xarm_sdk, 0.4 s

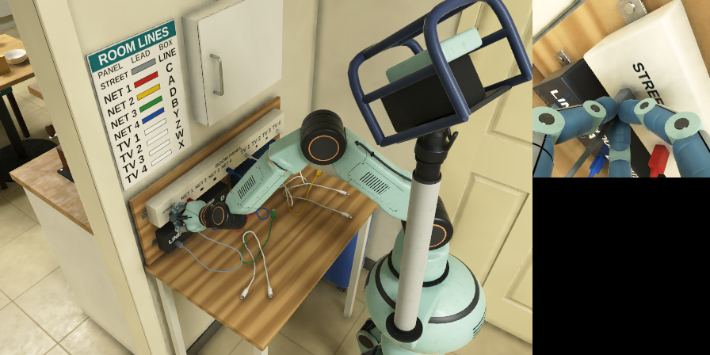R 632 289 211, 87 1 -50, 26 -86 43, 5, tips 0 -12 146, 5 3 146, -12 5 147. Base. Camera -186 913 1200, 46 -61 -64, -80 -60 -1
arm.set_servo_cartesian([632.1, 288.6, 211.2, 139.4, -48.7, 49.4])
arm.set_gripper_position(29)
arm.move_thumb(0.0, -12.1, 146.2)
arm.move_index(5.2, 2.8, 146.2)
arm.move_middle(-12.0, 5.4, 147.0)
base.move(0.0, 0.0, 0.0)

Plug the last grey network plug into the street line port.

arm.set_servo_cartesian([632.0, 288.4, 212.3, 139.4, -48.5, 49.4])
arm.set_gripper_position(187)
arm.move_thumb(0.0, -24.2, 146.3)
arm.move_index(19.7, 11.2, 146.5)
arm.move_middle(-20.5, 11.8, 146.9)
